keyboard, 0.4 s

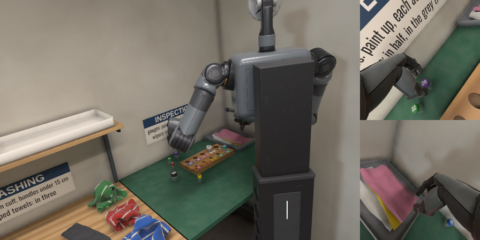R 323 657 1521, -6 99 10, 56 -5 83, 11, tips 17 27 124, 25 66 125, 6 43 74, -13 40 67. L -112 693 1417, 1 100 0, 31 0 -95, 46, tips 17 -16 123, 26 -78 125, 6 -78 125, -13 -40 67. Base. Camera 770, -4 34 94, 99 13 0

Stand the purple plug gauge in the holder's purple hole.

L> a5 f4
